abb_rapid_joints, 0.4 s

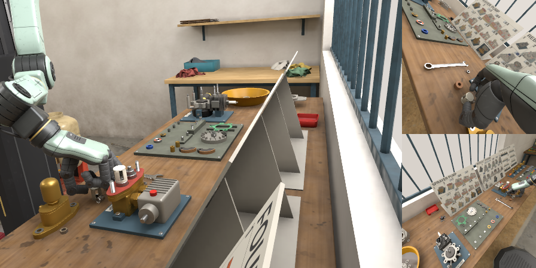R joints 54 19 74 38 -88 -83, 484 -332 16, 3 1 -100, 87 49 3, 19, tips 22 29 129, 23 83 131, 8 52 89, -14 49 80. Torso joints 740. Base. Camera 936 -872 363, -32 89 -32, 95 31 -7
MoveAbsJ [53.9,18.9,74.1,38.3,-88.0,-83.1], vmax, fine, tool0;
g_MoveTo 19.2;
Set_thumb [22.2,29.3,129.0];
Set_index [23.0,82.9,130.9];
Set_middle [8.1,52.3,89.5];
Set_ring [-13.5,48.7,79.7];
Set_torso [739.5];
Set_base [0.0,0.0,0.0];

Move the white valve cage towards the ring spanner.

g_MoveTo 9.1;
Set_thumb [22.2,34.1,128.9];
Set_index [24.1,72.5,131.0];
Set_middle [8.1,52.3,89.6];
Set_ring [-13.5,48.7,79.8];
